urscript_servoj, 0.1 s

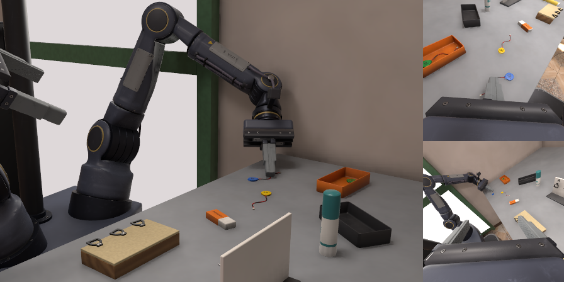R joints 15 -1 -11 79 43 103 109, 384 -275 234, 23 85 -48, 83 -42 -35, 110. L joints -12 19 -29 98 -135 -56 -101, 520 198 15, 38 -64 -67, -86 -52 0, 0. Torso joints 281. Camera 936 -723 340, -51 82 -25, 85 53 1
servoj([0.2654, -0.0091, -0.1910, 1.3834, 0.7564, 1.7905, 1.9038]) # right
rq_move(0) # right
servoj([-0.2051, 0.3271, -0.5140, 1.7106, -2.3537, -0.9796, -1.7680]) # left
rq_move(255) # left
set_torso([0.281])

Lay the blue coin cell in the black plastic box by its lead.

servoj([-0.2085, 0.3258, -0.5144, 1.7080, -2.3575, -0.9820, -1.7610]) # left
